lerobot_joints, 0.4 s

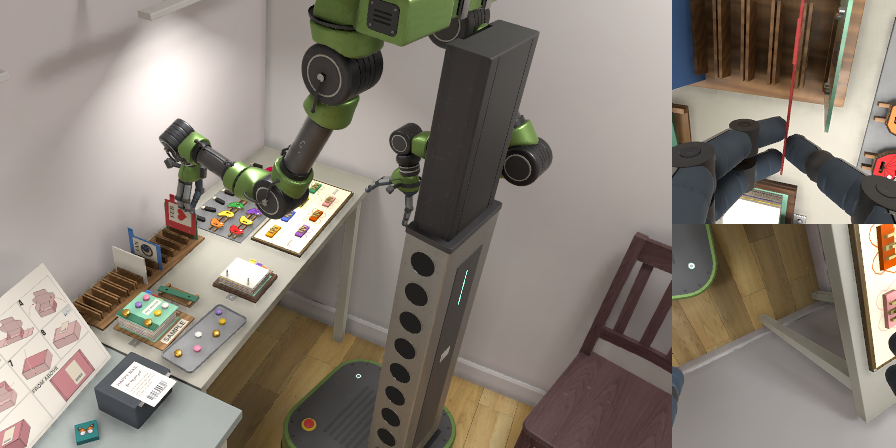R joints 0 -48 132 0 -100 0, 191 -221 129, 41 0 -91, 91 0 41, 126, tips 0 -75 146, 12 74 147, -12 74 147. L joints 2 16 82 28 -92 104, 572 212 144, -4 18 -98, 22 -96 -19, 0, tips 0 8 145, 12 -6 147, -12 -6 146. Torso joints 773. Base. Camera -586 1140 1179, 47 -66 -59, -78 -62 8
{"right_j1.pos": -0.1, "right_j2.pos": -48.0, "right_j3.pos": 131.8, "right_j4.pos": -0.1, "right_j5.pos": -99.8, "right_j6.pos": 0.1, "right_grip.pos": 100, "right_thumb_x.pos": 0.0, "right_thumb_y.pos": -74.9, "right_thumb_z.pos": 145.6, "right_index_x.pos": 11.5, "right_index_y.pos": 73.7, "right_index_z.pos": 146.7, "right_middle_x.pos": -11.5, "right_middle_y.pos": 73.7, "right_middle_z.pos": 146.7, "left_j1.pos": 2.1, "left_j2.pos": 16.2, "left_j3.pos": 82.0, "left_j4.pos": 28.5, "left_j5.pos": -91.8, "left_j6.pos": 103.7, "left_grip.pos": 0, "left_thumb_x.pos": 0.0, "left_thumb_y.pos": 7.8, "left_thumb_z.pos": 144.7, "left_index_x.pos": 11.5, "left_index_y.pos": -6.1, "left_index_z.pos": 146.6, "left_middle_x.pos": -11.5, "left_middle_y.pos": -6.5, "left_middle_z.pos": 146.0, "t1.pos": 773.3, "forward.pos": 0.0, "left.pos": 0.0, "turn_left.pos": 0.0}

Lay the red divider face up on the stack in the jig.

{"right_j1.pos": -0.2, "right_j2.pos": -47.9, "right_j3.pos": 131.8, "right_j4.pos": -0.1, "right_j5.pos": -99.9, "right_j6.pos": 0.2, "right_grip.pos": 100, "right_thumb_x.pos": 0.0, "right_thumb_y.pos": -74.8, "right_thumb_z.pos": 145.6, "right_index_x.pos": 11.5, "right_index_y.pos": 73.6, "right_index_z.pos": 146.8, "right_middle_x.pos": -11.5, "right_middle_y.pos": 73.6, "right_middle_z.pos": 146.8, "left_j1.pos": -13.0, "left_j2.pos": 9.1, "left_j3.pos": 92.8, "left_j4.pos": 8.7, "left_j5.pos": -97.6, "left_j6.pos": 118.2, "left_grip.pos": 0, "left_thumb_x.pos": 0.0, "left_thumb_y.pos": 0.9, "left_thumb_z.pos": 142.0, "left_index_x.pos": 11.5, "left_index_y.pos": 0.1, "left_index_z.pos": 144.2, "left_middle_x.pos": -11.5, "left_middle_y.pos": -1.0, "left_middle_z.pos": 144.1, "t1.pos": 773.3, "forward.pos": 0.0, "left.pos": 0.0, "turn_left.pos": 0.0}
